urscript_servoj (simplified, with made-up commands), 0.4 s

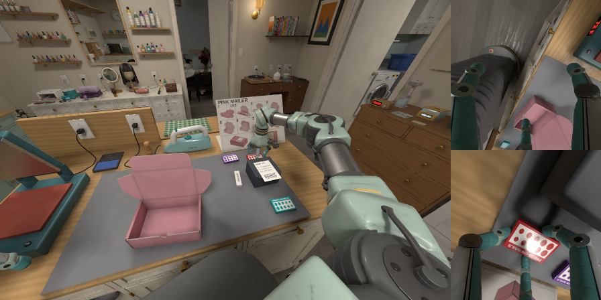R joints 91 53 -107 56 -107 92 80, 560 -511 888, 0 0 -100, 26 96 0, 61, tips 0 -37 146, 34 19 146, -34 19 146. L joints 145 60 -124 130 -94 106 67, 333 291 1108, 0 0 -100, 77 64 0, 142, tips 0 82 147, 71 -41 147, -71 -41 147. Torso joints 363. Base. Head -30 37. Camera 101 -44 1412, 69 -40 -60, -50 -87 0
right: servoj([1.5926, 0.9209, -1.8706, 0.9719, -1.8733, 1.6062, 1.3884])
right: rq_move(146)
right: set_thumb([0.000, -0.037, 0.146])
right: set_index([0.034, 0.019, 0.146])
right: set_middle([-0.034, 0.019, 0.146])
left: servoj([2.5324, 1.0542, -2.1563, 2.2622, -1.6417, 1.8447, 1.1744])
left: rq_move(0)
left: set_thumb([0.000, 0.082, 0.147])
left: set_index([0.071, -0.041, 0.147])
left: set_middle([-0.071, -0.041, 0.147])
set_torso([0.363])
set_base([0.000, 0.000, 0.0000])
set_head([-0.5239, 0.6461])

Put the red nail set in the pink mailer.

right: servoj([1.6182, 0.9236, -1.8772, 0.9781, -1.8802, 1.6309, 1.3807])
right: rq_move(173)
right: set_thumb([0.000, -0.031, 0.145])
right: set_index([0.023, 0.014, 0.144])
right: set_middle([-0.022, 0.015, 0.144])
left: set_index([0.071, -0.041, 0.146])
set_base([0.000, 0.000, -0.0002])
